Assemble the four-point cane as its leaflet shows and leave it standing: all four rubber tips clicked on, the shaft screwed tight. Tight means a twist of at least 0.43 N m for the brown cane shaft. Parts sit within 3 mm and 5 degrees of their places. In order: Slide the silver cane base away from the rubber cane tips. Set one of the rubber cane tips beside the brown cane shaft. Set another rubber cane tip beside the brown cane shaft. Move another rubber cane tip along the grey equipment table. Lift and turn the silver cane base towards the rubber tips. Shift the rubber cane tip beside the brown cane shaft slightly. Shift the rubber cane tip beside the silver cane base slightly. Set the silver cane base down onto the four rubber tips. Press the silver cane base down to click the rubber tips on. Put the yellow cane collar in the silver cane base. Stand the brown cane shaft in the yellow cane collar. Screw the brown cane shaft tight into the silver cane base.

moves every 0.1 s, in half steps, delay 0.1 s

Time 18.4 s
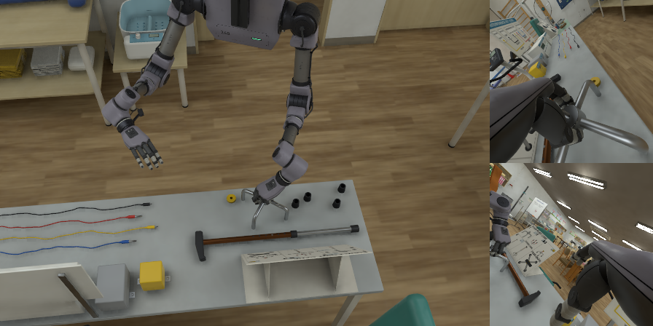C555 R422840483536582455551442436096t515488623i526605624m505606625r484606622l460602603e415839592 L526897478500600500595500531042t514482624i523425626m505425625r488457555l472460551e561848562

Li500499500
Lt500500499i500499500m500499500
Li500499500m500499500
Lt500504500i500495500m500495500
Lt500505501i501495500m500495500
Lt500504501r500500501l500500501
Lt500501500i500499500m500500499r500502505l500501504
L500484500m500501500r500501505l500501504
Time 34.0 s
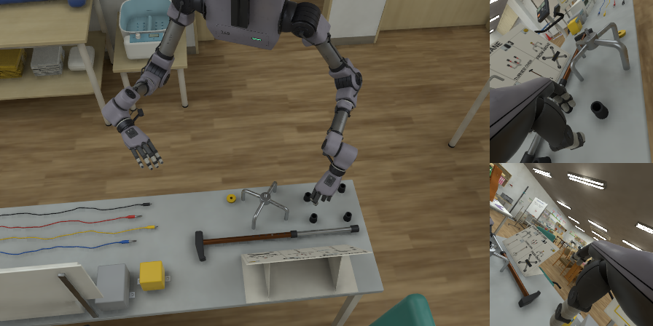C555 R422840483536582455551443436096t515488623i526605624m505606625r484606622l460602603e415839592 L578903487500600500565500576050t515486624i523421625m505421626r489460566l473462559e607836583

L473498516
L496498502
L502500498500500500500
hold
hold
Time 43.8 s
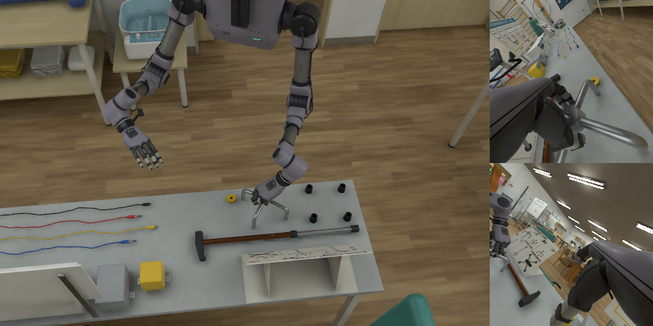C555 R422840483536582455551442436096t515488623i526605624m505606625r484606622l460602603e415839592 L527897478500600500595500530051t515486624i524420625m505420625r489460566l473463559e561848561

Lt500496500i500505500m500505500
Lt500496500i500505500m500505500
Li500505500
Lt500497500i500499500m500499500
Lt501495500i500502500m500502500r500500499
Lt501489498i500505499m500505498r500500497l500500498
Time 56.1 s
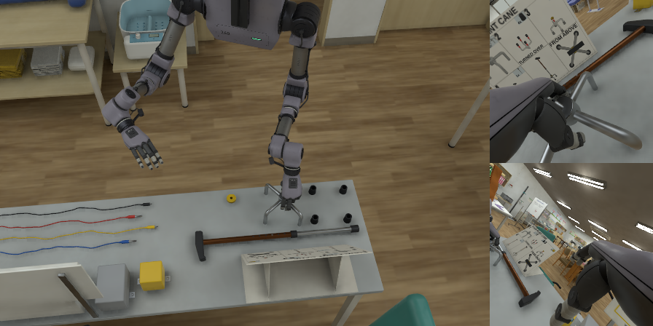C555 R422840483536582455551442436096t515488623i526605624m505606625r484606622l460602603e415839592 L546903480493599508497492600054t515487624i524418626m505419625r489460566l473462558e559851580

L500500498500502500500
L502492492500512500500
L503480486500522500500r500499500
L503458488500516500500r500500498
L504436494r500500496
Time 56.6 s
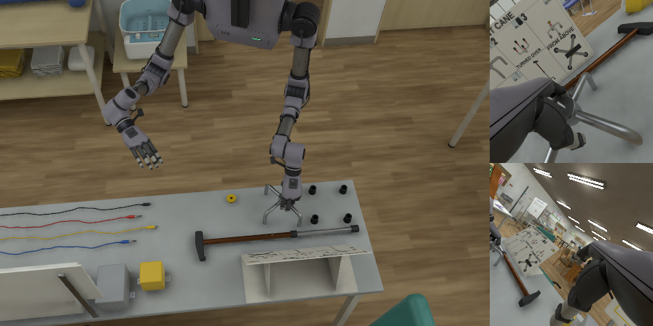C555 R422840483536582455551442436096t515488623i526605624m505606625r484606622l460602603e415839592 L546900478494599509507492599054t515488625i524419625m505418625r489460570l473462559e562850578

L512422497500506500500
L530422494500510500500
L559458488498518498500r500500499
L585502485496526498500
L597526484496530500500
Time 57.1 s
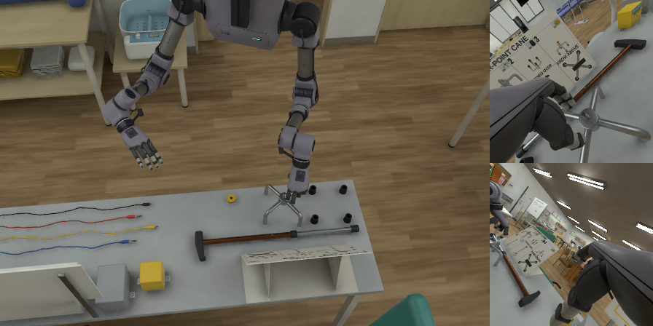C555 R422840483536582455551442436096t515488623i526605624m505606625r484606622l460602603e415839592 L555885476496600508518493598054t515488625i524419625m505418626r489460566l473462559e579848574

L601530482496532500500
L599530480496532500500
L599532480496532500500
L599532482494532498500
L601532482494530498500
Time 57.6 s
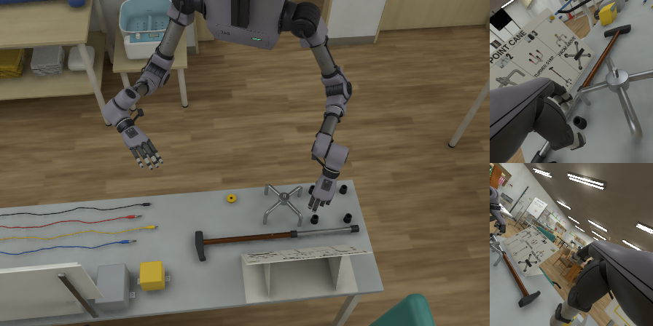C555 R422840483536582455551442436096t515488623i526605624m505606625r484606622l460602603e415839592 L581893471498600505546496589054t515488625i524419625m505418626r489460566l473462559e607835568

L599530482494530498500
L599530480496530500500
L595528482496530498500
L583526485496528498500
L548516491496516500500
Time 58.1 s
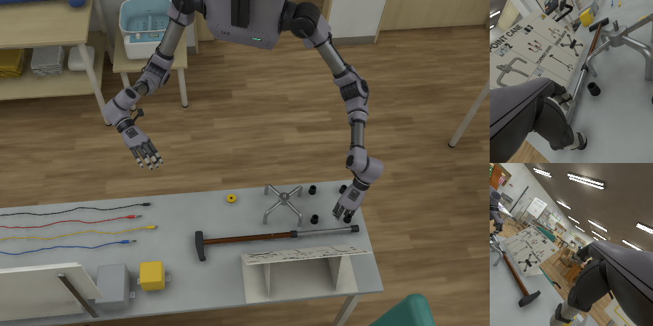C555 R422840483536582455551442436096t515488623i526605624m505606625r484606622l460602603e415839592 L605901466500600501567499574054t515488625i524419625m505418626r489460566l473462559e613827558

L516506497498506500500
hold
hold
hold
L500516500t500499500i500502500m500502500
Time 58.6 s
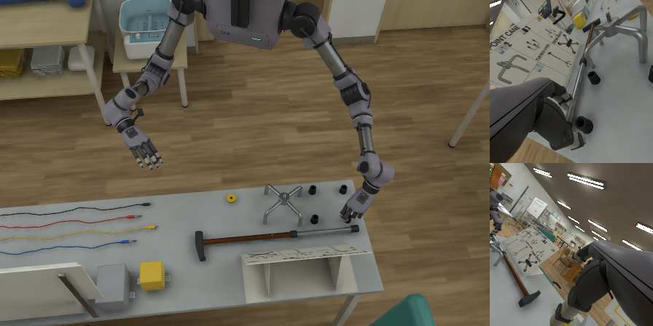C555 R422840483536582455551442436096t515488623i526605624m505606625r484606622l460602603e415839592 L611903465500600500572500569054t515488625i524419625m505418626r489460566l473462559e612825553

L498532500t500495500i500505500m500505500
L496536500m500505500
L500532498t500496500i500505500m500505500
L502530500t500496500i500505500m500506500
L500524500t500495500i500505500m500506500
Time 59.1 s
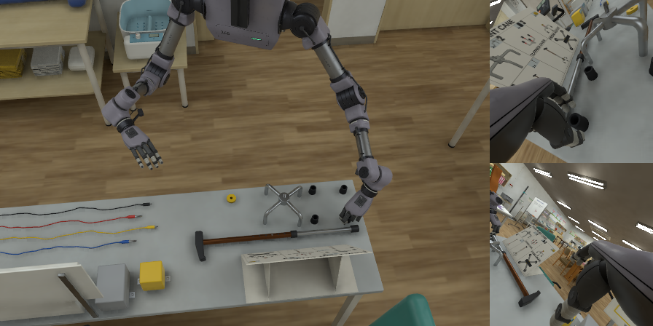C555 R422840483536582455551443436096t515488623i526605624m505606625r484606622l460602603e415839592 L611910465500600500572500569045t515484625i523424625m505424626r489460566l473462559e607827549

L500516500i500505500m500506500
Lt500495500i500505500m500506500
Lt500495500i500505500m500506500
Lt500494500i500505500m500506500
Lt500494500i499505500m500506500
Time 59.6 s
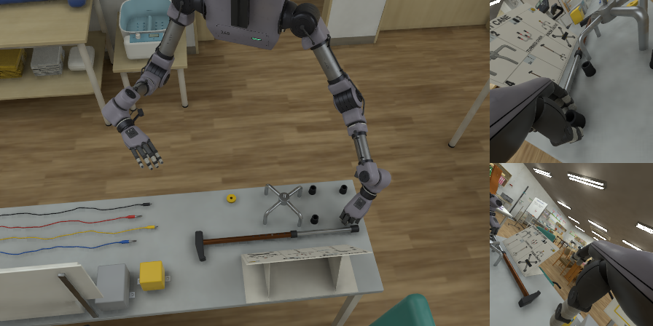C555 R422840483536582455551442436096t515488623i526605624m505606625r484606622l460602603e415839592 L611913465500600500572500569028t515476625i522433625m505434626r489460566l473462559e605827546

Lt500494500i499505500m500506500
Lt500499499m500501499
Lt500492498i500503499m500504498r500500499
L500496500t501485496i500505498m500506497r500500497l500500498
L500492500t502482495i500506498m500507497
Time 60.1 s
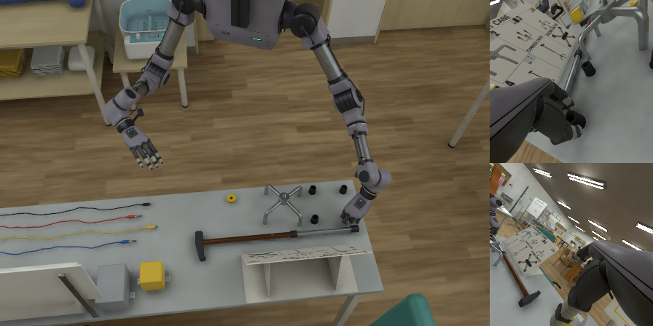C555 R422840483536582455551442436096t515488623i526605624m505606625r484606622l460602603e415839592 L611913465500600500572500569022t515474625i522437626m505437626r489460566l473462559e605827546

L504492498t502487496r500500497l500500497
L508496498t501488497r500500497
Lt501489497l500500498
Lr500500497l500500498
hold
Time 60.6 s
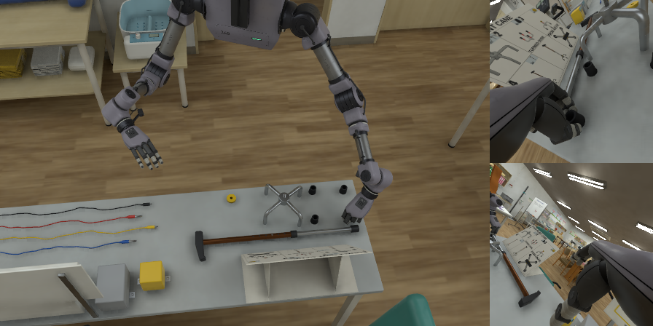C555 R422840483536582455551443436096t515488623i526605624m505606625r484606622l460602603e415839592 L612912465500600500572500569018t515471624i522437625m505438625r489460560l473462555e606826546

Lr500499497l500499498
hold
Lm500505498r500499498l500499498
hold
L500502500r500499498l500499498
L500506500
L500508500
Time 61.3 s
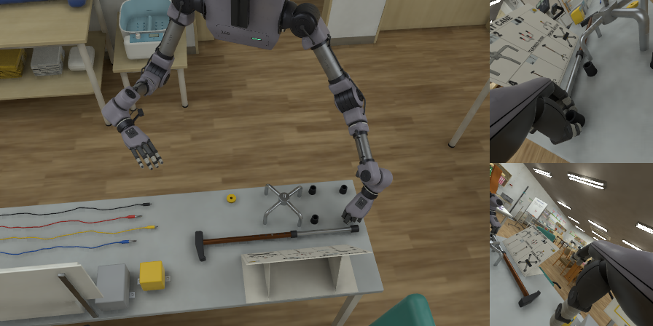C555 R422840483536582455551442436096t515488623i526605624m505606625r484606622l460602603e415839592 L612912465500600500572500569018t515471624i522437625m505439625r488458557l472461552e605826546

L500508500
hold
L500502500
hold
hold
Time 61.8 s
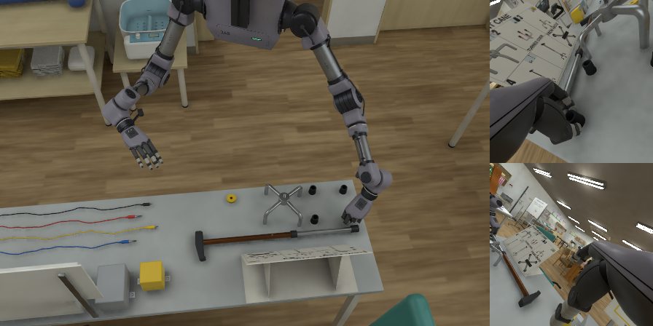C555 R422840483536582455551442436096t515488623i526605624m505606625r484606622l460602603e415839592 L612913465500600500572500569018t515470624i522437625m505439625r488458556l472460551e604826545

Lt501492499i500504499m500504499
Lt500497500i500501500m500501500
Lt500501500i500499500m500499500
hold
Li500499500m500499500
Lt500500499i500499500m500499500
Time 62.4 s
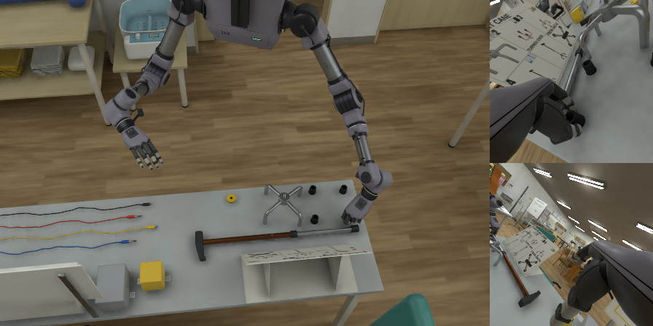C555 R422840483536582455551442436096t515488623i526605624m505606625r484606622l460602603e415839592 L612913465500600500572500569021t515473624i522436625m505437625r488458556l472460551e604826545

Lt500502500i500497500m500497500
Lt500507500i501492500m500491500r500501503l500501502
Lt500511500i501490500m500488500r500501505l500501504
Lt500511500i501489500m500488500r500500506l500501504
Lt500506500r500501506l500501505
Lr500501505l500501504
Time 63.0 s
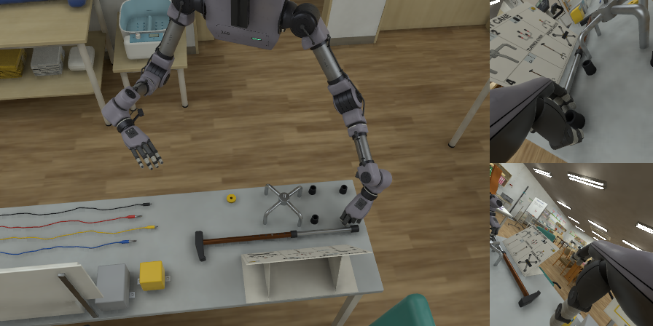C555 R422840483536582455551442436096t515488623i526605624m505606625r484606622l460602603e415839592 L612913465500600500572500569046t515484624i523424625m505423625r488458561l473461555e604826545

Ll500501504
hold
L500496500r500500501
L500472500502498500500
L498452504502496500500
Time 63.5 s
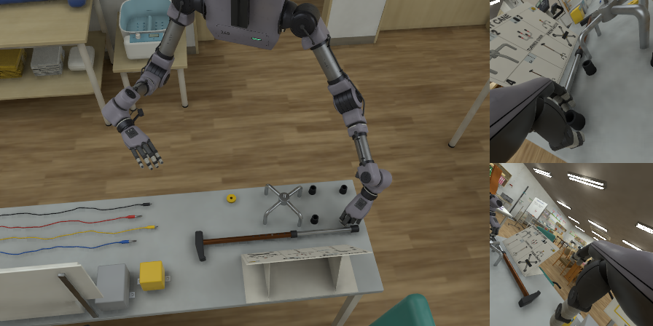C555 R422840483536582455551442436096t515488623i526605624m505606625r484606622l460602603e415839592 L612913465500600500572500569049t515485624i523422625m505421625r489460566l473463560e606826547

L485454517500484498500
L470474532500472500500
L459490543500466502500
L456496541500464502500
L456498541498464502500
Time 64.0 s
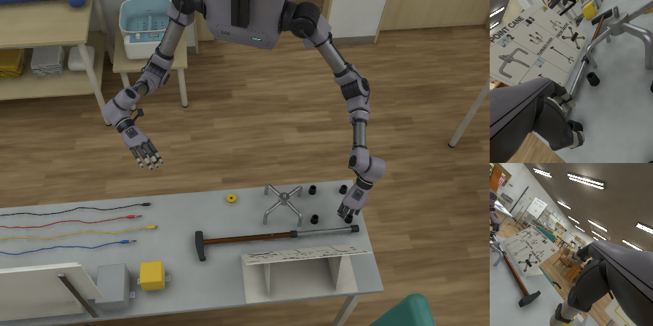C555 R422840483536582455551442436096t515488623i526605624m505606625r484606622l460602603e415839592 L606904471501600501556499583049t515485624i523422625m505421625r489460566l473463560e615828568

L453498545498464500500
L445500557500466500500
L436500564500470502500
L430498568500480502500
L428498573500488500500
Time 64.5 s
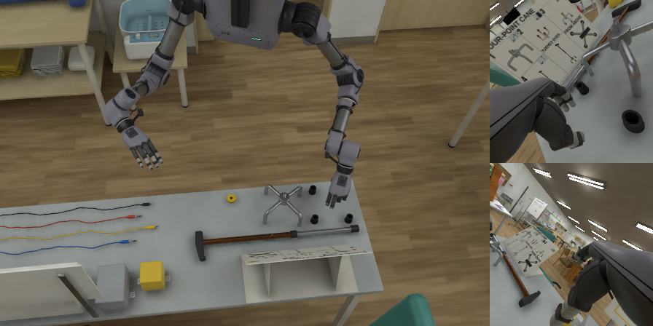C555 R422840483536582455551442436096t515488623i526605624m505606625r484606622l460602603e415839592 L591903486500600500529500596049t515485624i523422625m505421625r489460566l473463560e610834588

L436498566500494500500
L449498551
L472498528500498500500
hold
L500500500
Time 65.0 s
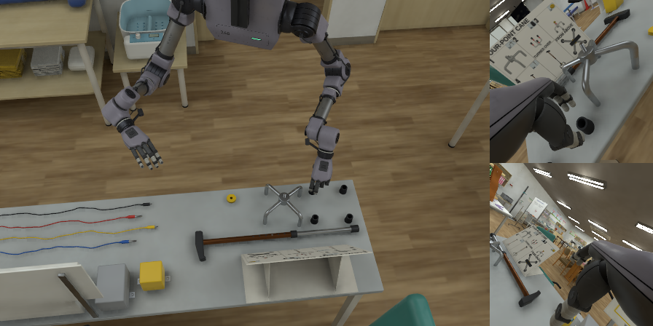C555 R422840483536582455551443436096t515488623i526605624m505606625r484606622l460602603e415839592 L578903499500600500524500597049t515485624i523422625m505421625r489460566l473463560e602837600

hold
hold
L498518500t500498500i500502500m500502500
L498534500502502500500t500495500i500505500m500505500
L498538502m500505500
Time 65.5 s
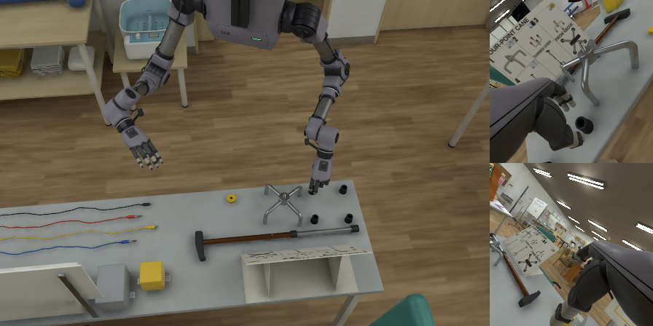C555 R422840483536582455551442436096t515488623i526605624m505606625r484606622l460602603e415839592 L578905499500600500524500597047t515484624i523422625m505422625r489460566l473463560e600839599

L500534500t500496500i500505500m500505500
L500530500t500496500i500505500m500505500
L500526500i500505500m500505500
L500516500t500496500i500505500m500505500
Lt500496500i500505500m500505500
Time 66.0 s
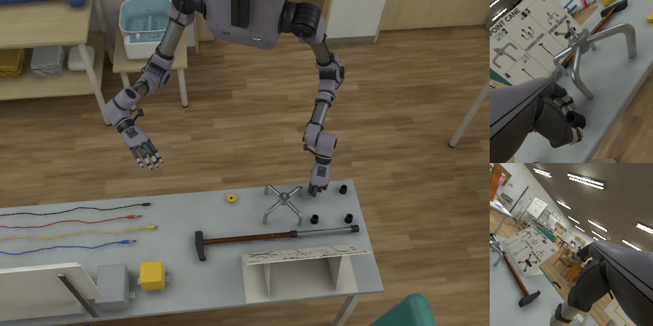C555 R422840483536582455551443436096t515488623i526605624m505606625r484606622l460602603e415839592 L578913499500600501525499597032t515478624i522431625m505431625r489460566l473463560e596841598

Lt500496500i500505500m500505500
Lt500496500i499505500m500505500
Lt500496500i499505500m500505500
Lt500499500i500501500m500501500
L500496502t501492498i500503498m500503498r500500499l500500499
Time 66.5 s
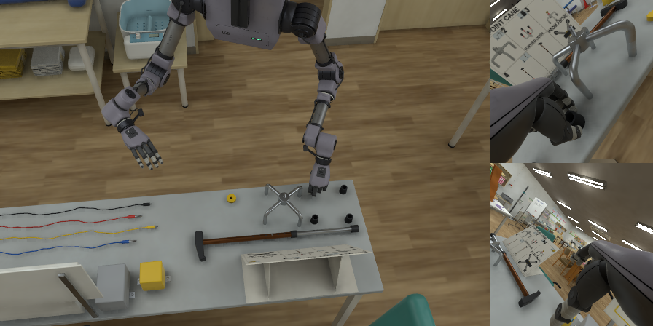C555 R422840483536582455551442436096t515488623i526605624m505606625r484606622l460602603e415839592 L578913499500600501525499597023t515475625i522437626m505436626r489460566l473463560e596841598

L500492502t501485496i500506498m500506497r500500497l500500497
L494492498t502482495i499508497m500508496
L486494497t501484496r500500497l500500497
Lt502484496i499509498m500509497r500500497l500500498
Li499509498l500500498
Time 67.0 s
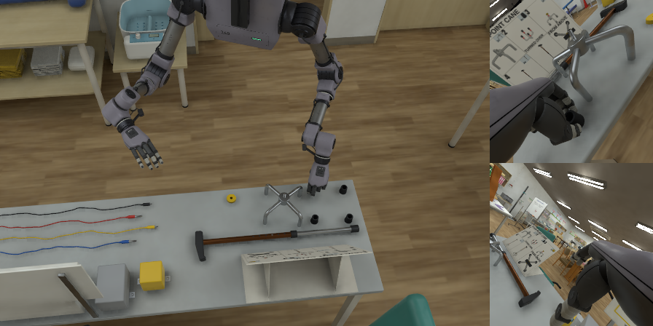C555 R422840483536582455551443436096t515488623i526605624m505606625r484606622l460602603e415839592 L576912499500600501525499597019t515471624i522438625m505437625r489460562l473463556e595841599

Lr500500497l500500498
L500500500
Lr500499497l500499498
hold
hold
L500504500r500499498l500499498
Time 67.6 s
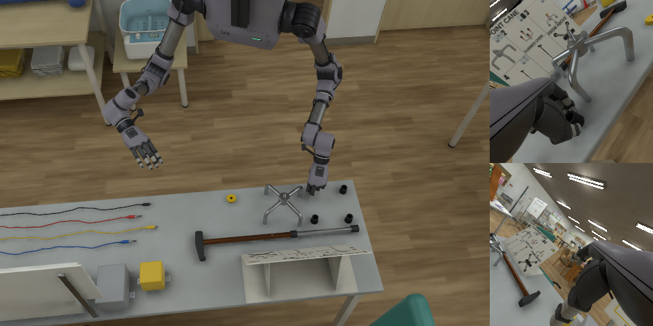C555 R422840483536582455551442436096t515488623i526605624m505606625r484606622l460602603e415839592 L576912499500600501525499597017t515471624i522439625m505439625r488459557l473462553e595841599

L498506500
L498508500
L500506500
L500504500
hold
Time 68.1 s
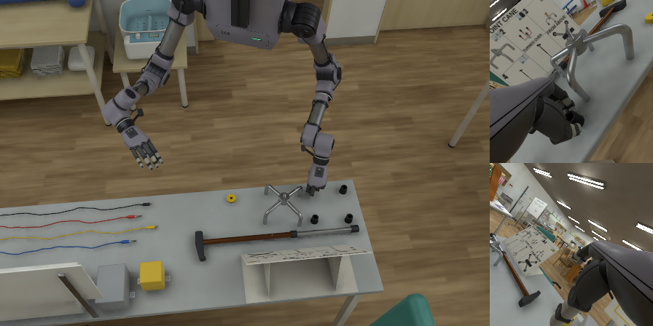C555 R422840483536582455551443436096t515488623i526605624m505606625r484606622l460602603e415839592 L576913499500600501525499597017t515471624i522439625m505439625r488458556l472461551e594842598

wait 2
Lt501493498i500504499m500503499l500499500
Lt500501500i500501500m500501500l500500501
Li500499500m500499500l500501500
Ll500501500
Lt500499500i500499500m500499500
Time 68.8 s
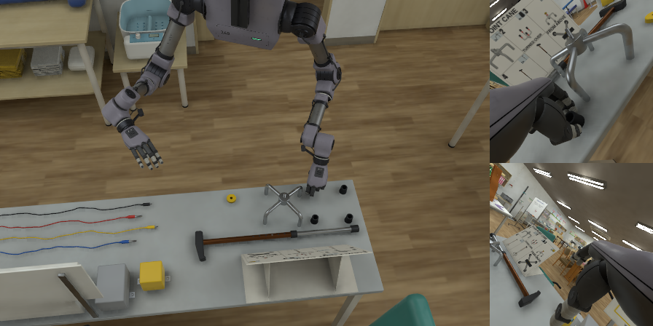C555 R422840483536582455551442436096t515488623i526605624m505606625r484606622l460602603e415839592 L576914499500600501525499597020t515473624i522438625m505438625r488458556l472461552e594842598

Lt500501500i500499500m500499500
Lt500504500i501494500m500495500r500500501
Lt501509500i501489500m500489500r500501505l500501504
Lt501511500i501488500m500487500r500503506l500501506
Lt500510500i501489500m500489500r500502506l500500506
Lt500505500r500501505l500500504
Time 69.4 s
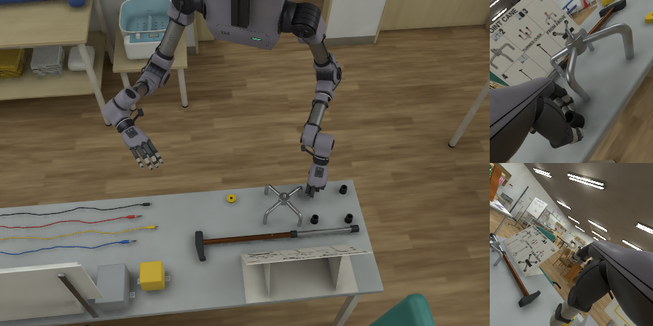C555 R422840483536582455551442436096t515488623i526605624m505606625r484606622l460602603e415839592 L576914499500600501525499597039t515481624i523427626m505427625r489459560l473462555e594842598

Lm500497500r500500504
Ll500500502
Ll500500501
L500482500
L500452500
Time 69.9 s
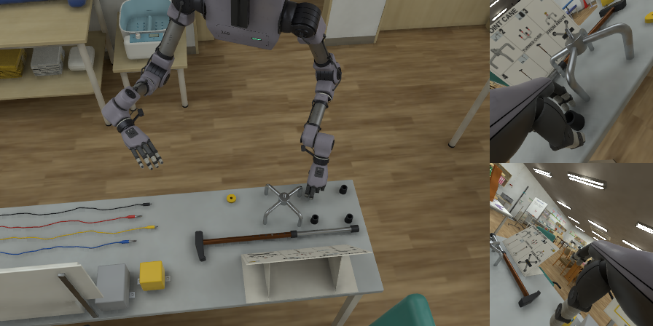C555 R422840483536582455551442436096t515488623i526605624m505606625r484606622l460602603e415839592 L576913499500600501525499597051t515486624i523421625m505421625r489460566l473462559e595842599

L502424500500500502500
L502404500
L490400493500498500500
L471412480500496500500
L448434465500492500500
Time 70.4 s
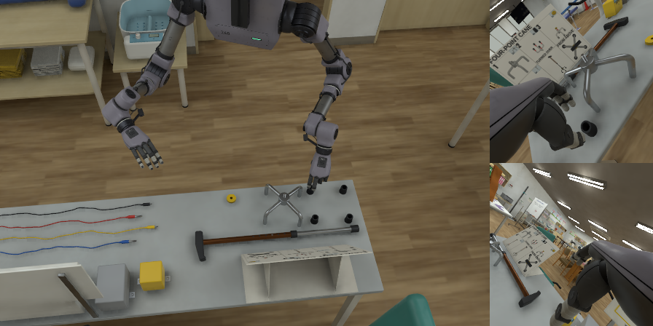C555 R422840483536582455551442436096t515488623i526605624m505606625r484606622l460602603e415839592 L575894498500600501524499597051t515486624i523421625m505421625r489460566l473462559e604836599

L431464450500488500500
L416482441500486500500
L412488439500486500500
L418490443498486500500
L425490447498486500500
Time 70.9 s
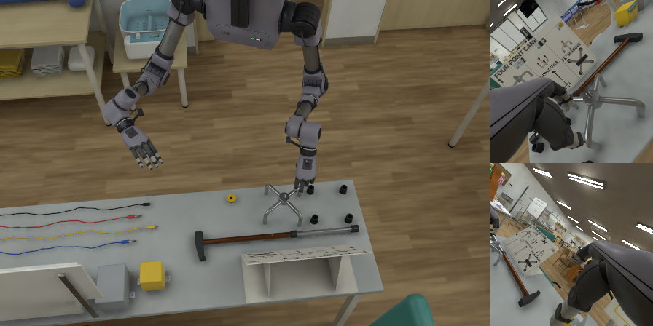C555 R422840483536582455551443436096t515488623i526605624m505606625r484606622l460602603e415839592 L555883484499600500512500599051t515486624i523421625m505421625r489460566l473462559e568850585

L446492463500492498500
L473496482500496498500
hold
hold
hold
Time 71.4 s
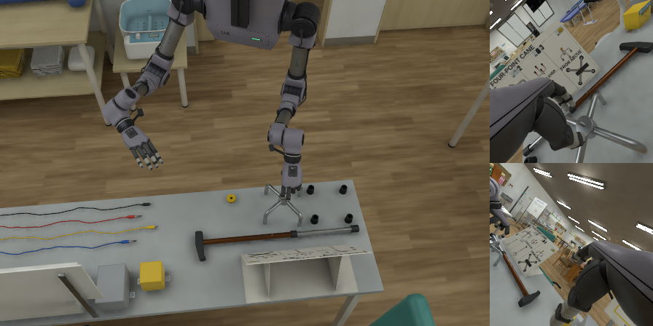C555 R422840483536582455551443436096t515488623i526605624m505606625r484606622l460602603e415839592 L545882477500600500507500600051t515486624i523421625m505421625r489460566l473462559e557851580

hold
L500524500t500502500i500497500m500497500
L500548500
L500556502t500502500
L500552500
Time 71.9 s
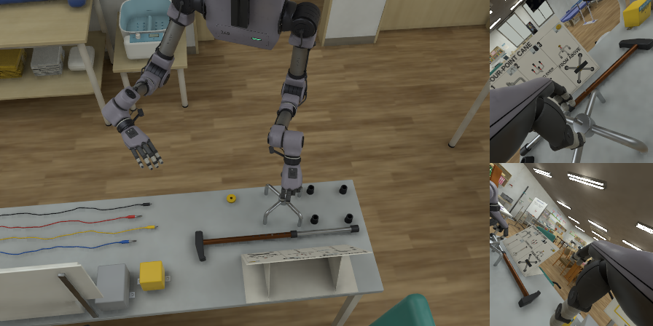C555 R422840483536582455551443436096t515488623i526605624m505606625r484606622l460602603e415839592 L545888477500600500507500600054t515488624i524418625m505418625r489460566l473462559e557851581

L500544500
L500536500
L500520500
L500506500
hold
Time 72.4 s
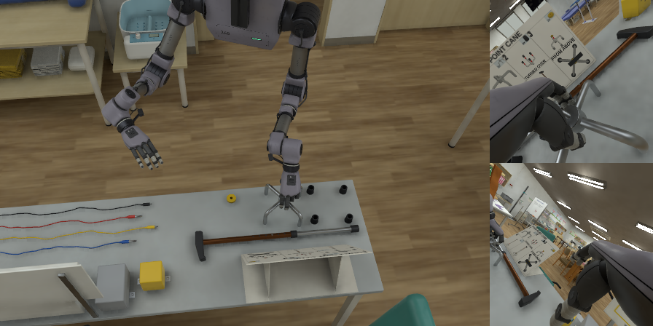C555 R422840483536582455551443436096t515488623i526605624m505606625r484606622l460602603e415839592 L545897477500600500507500600055t515488624i524418625m505418625r489460566l473462559e558851582

hold
Lt500498500i500502500m500502500
Lt500494500i500505500m500505500
Lm500505500
Lt500495500i500505500m500505500
Lt500496500i500505500m500505500
Lt500496500i500505500m500505500
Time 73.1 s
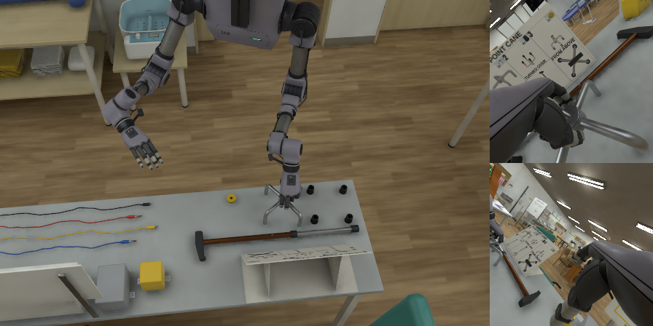C555 R422840483536582455551442436096t515488623i526605624m505606625r484606622l460602603e415839592 L545897477500600500507500600045t515483624i523423625m505423625r489460566l473462559e558851582

Lt500501500i500501500m500501500
Lt500494499i500503499m500503499l500500499
Lt501487498i500506499m500505498r500500497l500500497
Lt501482496i499508498m500508497
L500496502r500500497
L500470500t501483497i499509499m500509498r500500497l500500498
L504438500l500500498
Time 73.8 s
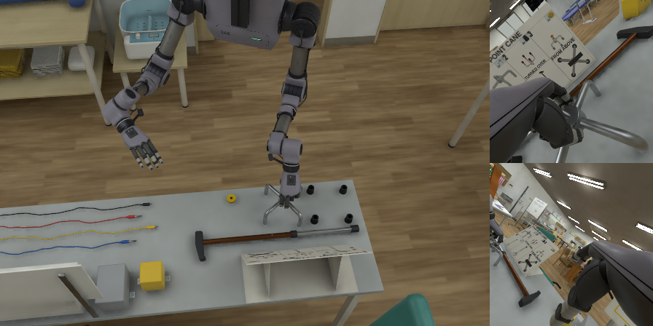C555 R422840483536582455551442436096t515488623i526605624m505606625r484606622l460602603e415839592 L545897477500600500507500600039t515480624i523426625m505426625r489460563l473462557e557851582

L518416499r500500497l500500498
L538418502r500499497l500499498
L568444504500496500500
L595476506502494500500r500499498l500499498
L609494509502494500500
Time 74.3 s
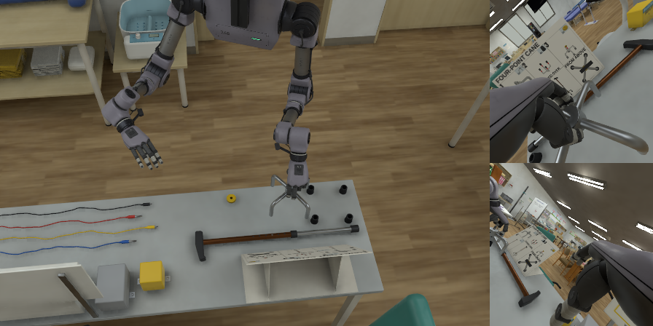C555 R422840483536582455551442436096t515488623i526605624m505606625r484606622l460602603e415839592 L553880478500600499505501600039t515480624i523427626m505426625r488459558l473461553e567850581

L611498509500494500500
L609498509500494500500r500499499l500499498
L607500507500494500500
L601504508500494500500
L587512507
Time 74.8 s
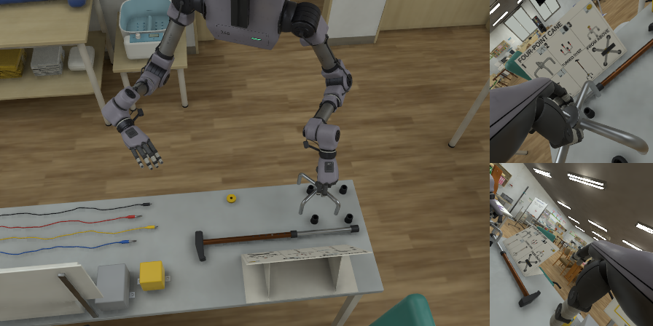C555 R422840483536582455551442436096t515488623i526605624m505606625r484606622l460602603e415839592 L585880481500600500499500600039t515480624i523427626m505426625r488458556l472460551e613832583

L552528505500498500500
L522538503
L500526500
hold
L502498498
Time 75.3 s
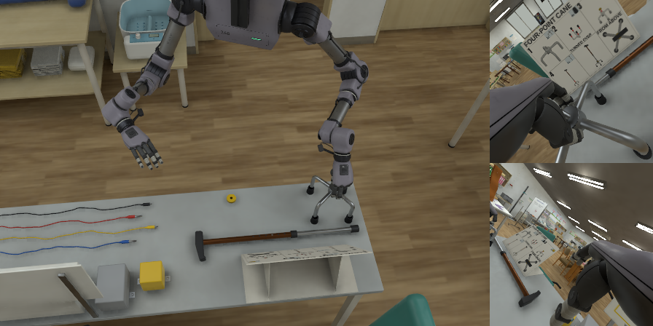C555 R421840483536582455551443436096t515488623i526605624m505606625r484606622l460602603e415839592 L594887482499600500498500600039t514480624i523427626m505426625r488458556l472460550e616829584

Lt503482496r500499499
hold
hold
hold
L500498502498496500500
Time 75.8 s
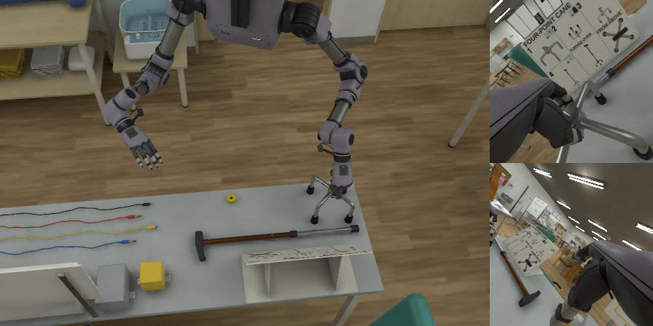C555 R422840483536582455551443436096t515488623i526605624m505606625r484606622l460602603e415839592 L594887482500600500498500600039t515480624i523427626m505426625r488457555l472460550e616829584

L498500502
L498504502498498500500
hold
hold
hold
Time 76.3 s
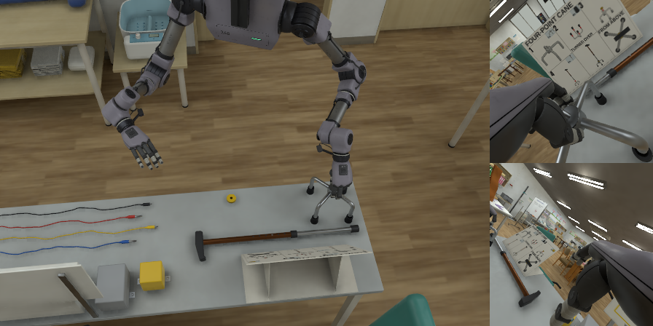C555 R422840483536582455551443436096t515488623i526605624m505606625r484606622l460602603e415839592 L594888482499600499496501600039t515480624i523427626m505426625r488457555l472460550e615830585

L500500500
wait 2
Lt501483496
hold
L502498500500502500500
L502498500500504500500
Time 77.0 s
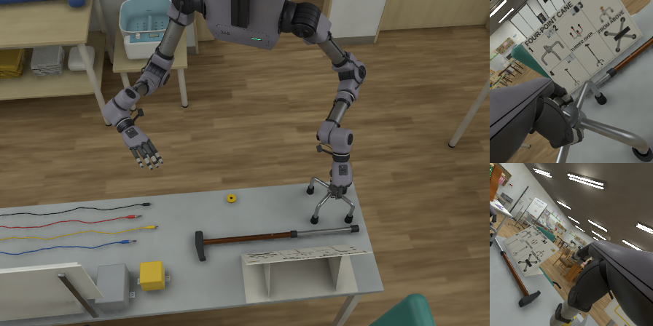C555 R422840483536582455551443436096t515488623i526605624m505606625r484606622l460602603e415839592 L594888482499600499496501600039t515480624i523427626m505426625r488457555l472460550e615830585

hold
L500500498
L500504498
L500506500
L500508500
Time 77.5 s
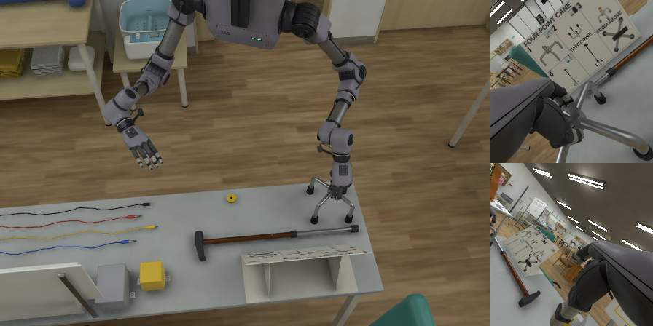C555 R422840483536582455551443436096t515488623i526605624m505606625r484606622l460602603e415839592 L594889482500600499498501600039t515480624i523427626m505426625r488457555l472460550e615830585

L500508500
hold
hold
hold
L502502498500500502500
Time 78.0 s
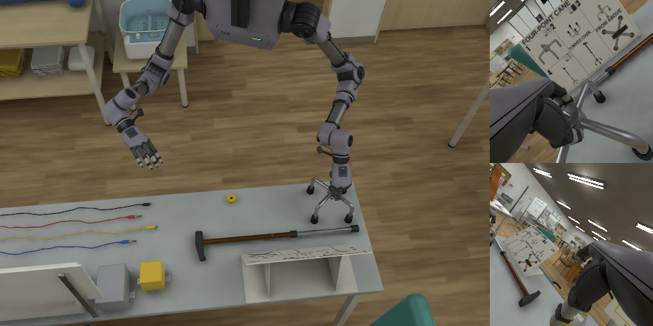C555 R422840483536582455551443436096t515488623i526605624m505606625r484606622l460602603e415839592 L594890482499600499498501600039t515480624i523427626m505426625r488457555l472460550e614831586

L504504498500500504500
L504506498
L502508498
L498510500
L500510500
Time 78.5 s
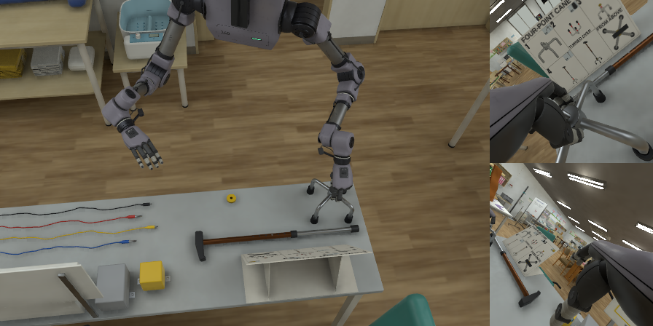C555 R422840483536582455551442436096t515488623i526605624m505606625r484606622l460602603e415839592 L594892482498600499498501600039t515480624i523427626m505426625r488457555l472460550e614831585

L502510500
L500508498
L498504498
hold
hold
